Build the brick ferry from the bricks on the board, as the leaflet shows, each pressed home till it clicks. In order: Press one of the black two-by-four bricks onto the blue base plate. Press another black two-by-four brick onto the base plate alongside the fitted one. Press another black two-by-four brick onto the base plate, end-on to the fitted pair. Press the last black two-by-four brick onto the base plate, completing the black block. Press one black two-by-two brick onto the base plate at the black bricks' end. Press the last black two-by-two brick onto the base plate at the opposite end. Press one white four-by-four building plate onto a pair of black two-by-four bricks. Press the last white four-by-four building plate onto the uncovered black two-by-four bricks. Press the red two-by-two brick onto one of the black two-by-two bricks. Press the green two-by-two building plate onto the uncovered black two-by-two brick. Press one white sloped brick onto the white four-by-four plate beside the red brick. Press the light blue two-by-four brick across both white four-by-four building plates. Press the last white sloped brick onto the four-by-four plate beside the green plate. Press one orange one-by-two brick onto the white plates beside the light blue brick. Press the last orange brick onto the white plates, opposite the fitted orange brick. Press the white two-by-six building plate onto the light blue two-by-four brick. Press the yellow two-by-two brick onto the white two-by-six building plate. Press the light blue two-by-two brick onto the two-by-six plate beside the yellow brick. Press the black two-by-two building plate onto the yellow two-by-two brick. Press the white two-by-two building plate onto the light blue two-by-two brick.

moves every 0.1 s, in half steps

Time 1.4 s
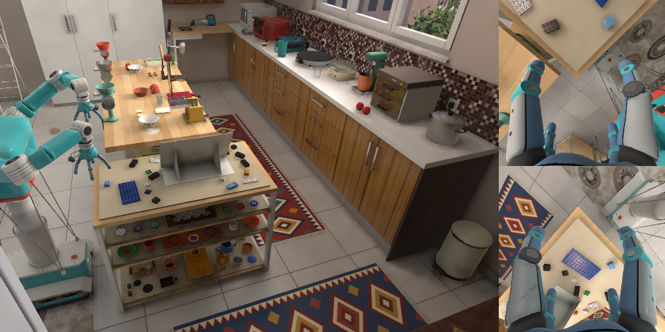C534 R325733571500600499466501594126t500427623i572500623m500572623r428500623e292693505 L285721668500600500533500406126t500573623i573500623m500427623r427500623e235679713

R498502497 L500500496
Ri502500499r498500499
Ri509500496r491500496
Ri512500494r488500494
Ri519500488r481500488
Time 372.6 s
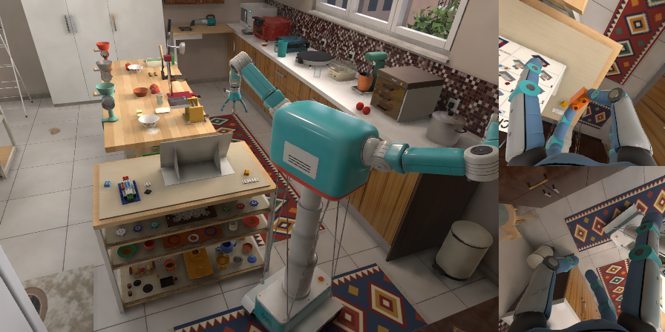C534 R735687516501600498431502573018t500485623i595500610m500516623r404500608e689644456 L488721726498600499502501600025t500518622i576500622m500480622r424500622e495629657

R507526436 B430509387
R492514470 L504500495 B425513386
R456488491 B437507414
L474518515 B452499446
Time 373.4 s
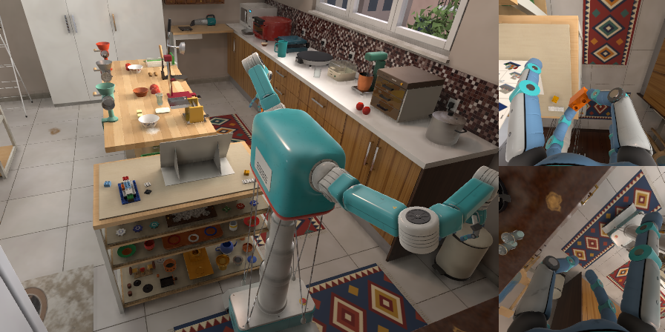C534 R676692440498600499465500594018t500485623i595500610m500516623r404500608e614653404 L531720730496600500541502591025t500518622i576500622m500480622r424500622e508633668

L457496490 B485506486
R454490480 L451490483 B490504494
hold
hold
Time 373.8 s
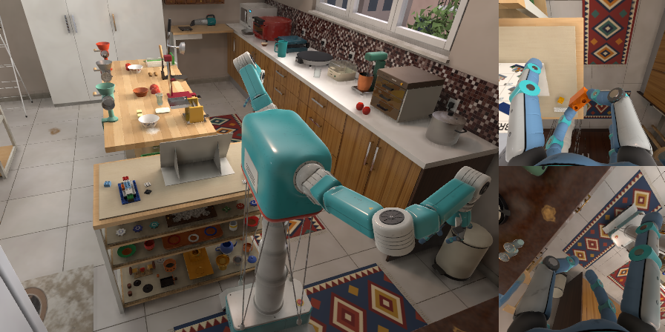C534 R662688434502600500466501594018t500485623i595500610m500516623r404500608e603651401 L520718727499600502542499591025t500518622i576500622m500480622r424500622e506631667

hold
hold
hold
hold
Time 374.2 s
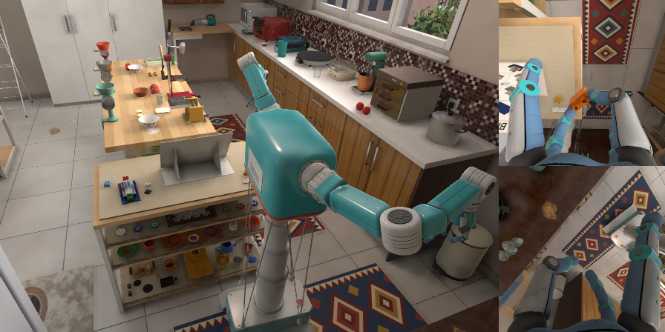C534 R665689435501600500466501594018t500485623i595500610m500516623r404500608e604651401 L523719728498600501542500591025t500518622i576500622m500480622r424500622e506631667

hold
hold
hold
hold
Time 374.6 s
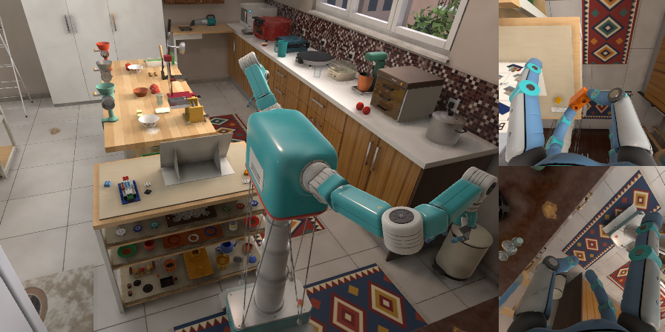C534 R666690436500600500466501594018t500485623i595500610m500516623r404500608e604651401 L525719728498600501542500591025t500518622i576500622m500480622r424500622e506631668

B500500501
B498500505
B495500514
B491500527
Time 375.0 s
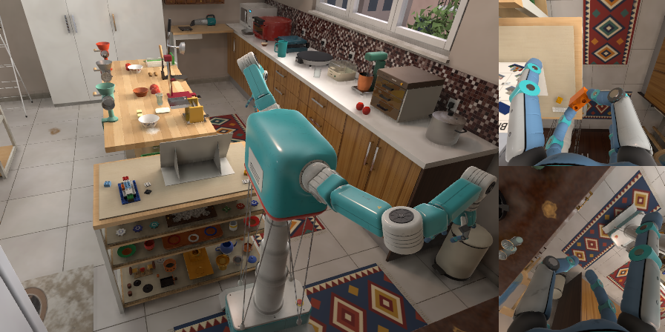C534 R667690437500600499465501594018t500485623i595500610m500516623r404500608e604651401 L521719727498600501541500591025t500518622i576500622m500480622r424500622e504631667

R493500500 B487500541
L490502499 B483500551
R499502503 L495502499 B481501561
B478501572
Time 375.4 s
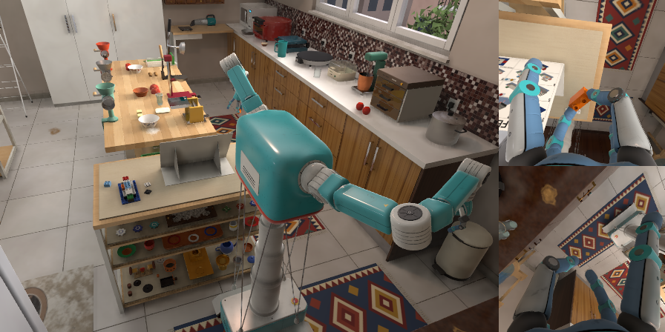C534 R670689449500600500454500589018t500485623i595500610m500516623r404500608e612652406 L490719720498600501530500596025t500518622i576500622m500480622r424500622e484631659

B475501582
R498502497 L496502498 B473501589
R499502498 B472502597
L498502501 B471503603
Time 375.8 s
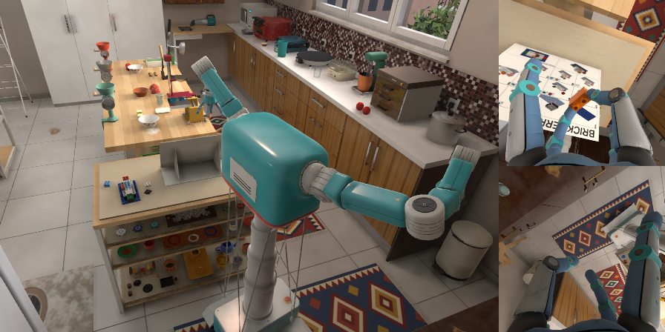C534 R674690470501600500438501578018t500485623i595500610m500516623r404500608e625652415 L446719700498600500511500599025t500518622i576500622m500480622r424500622e453631640

R502502503500498500500 B470502608
L498500497 B471503610
B472504608
B473505606
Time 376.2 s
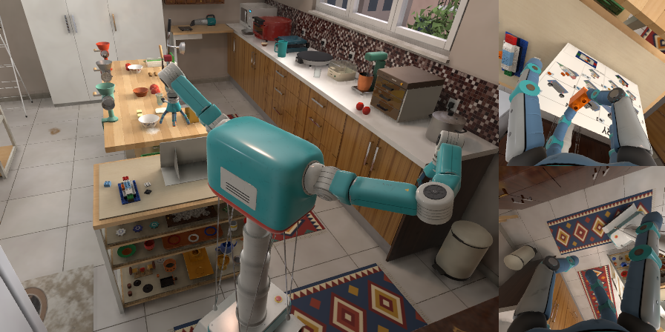C534 R675689495501600500421501562018t500485623i595500610m500516623r404500608e639653431 L400719669498600500488500599025t500518622i576500622m500480622r424500622e420631612

B474504605
B477505600
B479506591
R501504502 L502504503 B482507583
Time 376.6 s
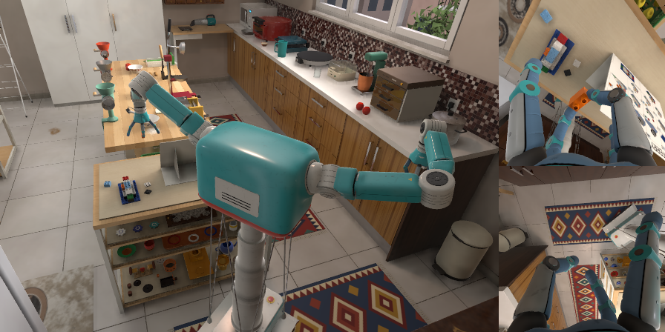C534 R670689517501600500411501545018t500485623i595500610m500516623r404500608e648653448 L367719634498600500469500595025t500518622i576500622m500480622r424500622e398631581

R498502501 B486506574
R501502497 B489507561
L504500502 B492507544
R502504499500502500500 L503502505 B496508530
